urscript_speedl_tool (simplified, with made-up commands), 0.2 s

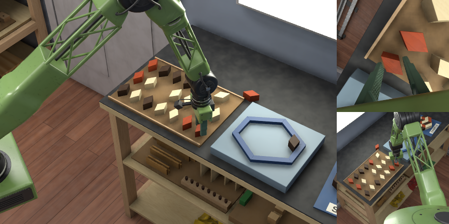R 62 1456 1372, 0 100 0, -26 0 97, 45. Base. Camera 1485, -3 70 71, 100 4 0

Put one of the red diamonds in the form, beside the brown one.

speedl(in_tool([-0.001, 0.001, 0.002, 0.00, 0.00, 0.00]), a=5)
rq_move(197)
set_base([0.000, 0.000, 0.00])
